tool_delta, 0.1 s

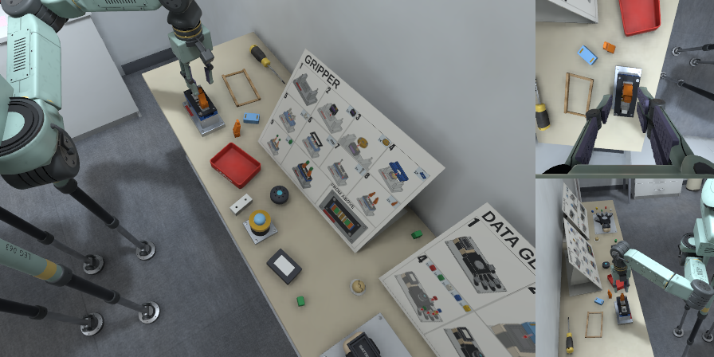R -179 614 646, 0 100 0, -79 0 -61, 40. Base. Camera 784, 0 87 49, 100 0 0

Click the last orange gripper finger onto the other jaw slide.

R521488504500500467500 B500500500
